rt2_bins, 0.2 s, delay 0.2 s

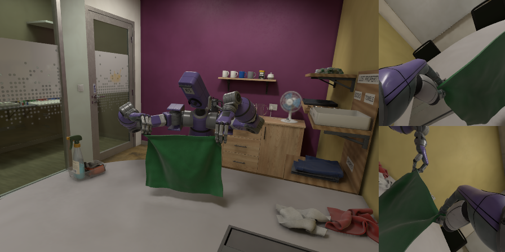R 690 -172 327, 54 39 -74, 32 72 62, 0, tips 18 46 122, 20 58 126, 3 52 124, -12 50 121. L 692 174 329, 16 -3 -99, -97 17 -16, 0, tips 14 -48 121, 21 -58 126, 4 -54 124, -12 -51 121. Base. Camera 1693 223 617, -96 -18 -22, -19 98 4

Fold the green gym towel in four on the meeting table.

0 123 127 113 128 129 127 255 128 128 128 128 128 128 128 128 128 128 128 128 123 127 113 128 127 129 255 128 128 128 128 128 128 128 128 128 128 128 128 128 128 128
